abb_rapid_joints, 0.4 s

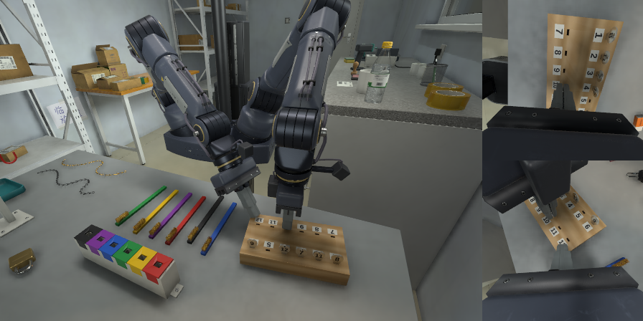R joints -38 66 7 78 -23 18 -5, 484 267 50, 26 52 -81, 89 -45 0, 0. L joints 22 36 11 87 -31 57 -83, 503 350 55, -1 0 -100, 100 6 -1, 1. Torso joints 419. Camera 883 375 430, -82 -28 -50, -30 95 -3
T_ROB_R: MoveAbsJ [-37.9,65.8,7.4,77.6,-23.2,18.4,-5.4], vmax, fine, tool0;
T_ROB_R: g_MoveTo 0.0;
T_ROB_L: MoveAbsJ [22.3,36.0,10.9,87.1,-31.3,57.0,-83.1], vmax, fine, tool0;
T_ROB_L: g_MoveTo 0.7;
Set_torso [418.9];

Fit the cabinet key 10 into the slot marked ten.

T_ROB_R: MoveAbsJ [-38.0,66.4,7.4,77.4,-23.2,18.6,-5.4], vmax, fine, tool0;
T_ROB_R: g_MoveTo 1.1;
T_ROB_L: MoveAbsJ [22.4,36.0,11.0,87.0,-31.2,57.2,-83.2], vmax, fine, tool0;
T_ROB_L: g_MoveTo 13.7;
